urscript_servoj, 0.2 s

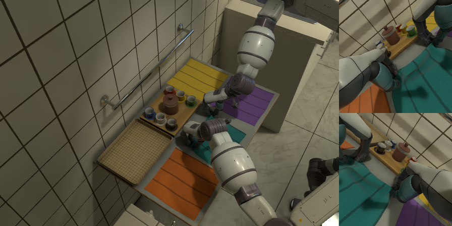R joints 127 26 -128 112 -137 60 -70, 695 -19 26, -1 1 -100, 100 -3 -1, 0, tips 22 49 152, 30 69 154, 6 68 153. L joints 67 47 -50 108 45 -66 26, 726 172 20, -2 1 -100, -91 40 2, 16, tips 21 -39 154, 30 -75 154, 6 -76 154. Torso joints 444. Base. Camera 507 987 1278, 24 -58 -78, -94 -35 -2
servoj([2.2123, 0.4511, -2.2382, 1.9557, -2.3968, 1.0523, -1.2239]) # right
rq_move(255) # right
set_thumb([0.022, 0.049, 0.152]) # right
set_index([0.030, 0.069, 0.154]) # right
set_middle([0.006, 0.068, 0.153]) # right
servoj([1.1718, 0.8133, -0.8794, 1.8884, 0.7800, -1.1504, 0.4527]) # left
rq_move(220) # left
set_thumb([0.021, -0.039, 0.154]) # left
set_index([0.030, -0.075, 0.154]) # left
set_middle([0.006, -0.076, 0.154]) # left
set_torso([0.444])
set_base([0.000, 0.000, 0.0000])

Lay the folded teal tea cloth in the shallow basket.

servoj([2.2122, 0.4509, -2.2381, 1.9544, -2.3962, 1.0512, -1.2247]) # right
set_thumb([0.023, 0.058, 0.149]) # right
set_index([0.029, 0.061, 0.151]) # right
set_middle([0.006, 0.066, 0.152]) # right
servoj([1.1752, 0.8071, -0.8807, 1.8761, 0.7805, -1.1479, 0.4458]) # left
rq_move(194) # left
set_thumb([0.021, -0.034, 0.154]) # left
set_index([0.030, -0.082, 0.155]) # left
set_middle([0.006, -0.081, 0.155]) # left
set_base([0.000, 0.000, 0.0001])
